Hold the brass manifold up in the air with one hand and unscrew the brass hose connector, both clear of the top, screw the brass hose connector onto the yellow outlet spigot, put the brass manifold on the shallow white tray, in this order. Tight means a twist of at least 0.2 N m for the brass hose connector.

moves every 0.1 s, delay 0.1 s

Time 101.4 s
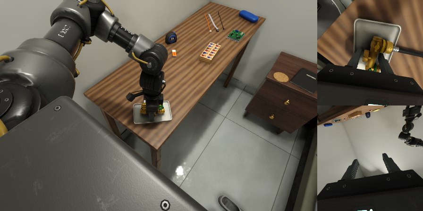C554 R620611294458489590409502458070e633601169 L494660353496600501496499600050e449556369

L500488500
L500480500500500500503
L501474500500500500510
L501466499e499475499
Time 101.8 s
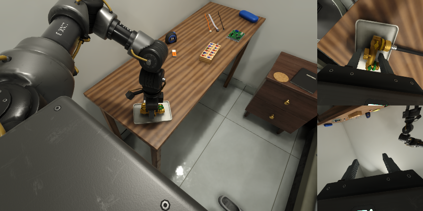C554 R620611294458489590409502458070e633601169 L494655352496600501496499600050e448554369

L501461500500500501517
L501458500
L500459500
L500465500
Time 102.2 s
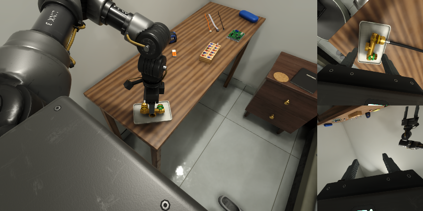C554 R620611294458489590409502458070e633601169 L494641352495600501496499600070e447543369

L500475500
L500487500
hold
L500500500
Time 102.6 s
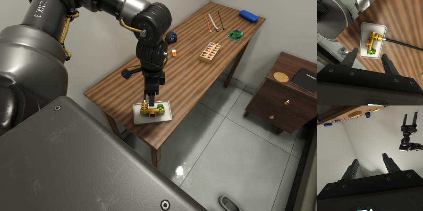C554 R620611294458489590409502458070e633601169 L494630352495600501496499600070e445536368

hold
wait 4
L500501500
hold
hold
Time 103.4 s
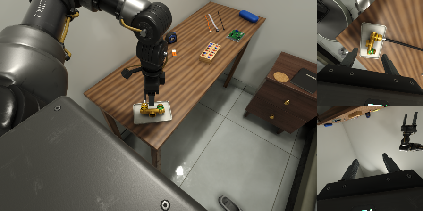C554 R620611294458489590409502458070e633601169 L494630352495600501496499600070e445536367

hold
hold
hold
hold
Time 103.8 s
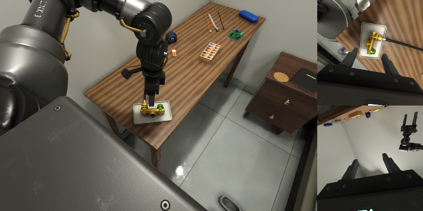C554 R620611294458489590409502458070e633601169 L494630352495600501496499600070e445536368

hold
hold
hold
hold
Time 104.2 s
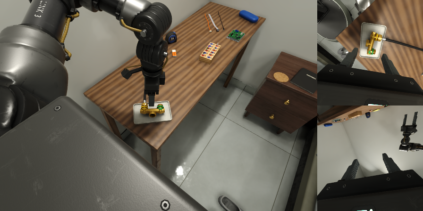C554 R620611294458489590409502458070e633601169 L494630352495600501496499600070e445536368

done
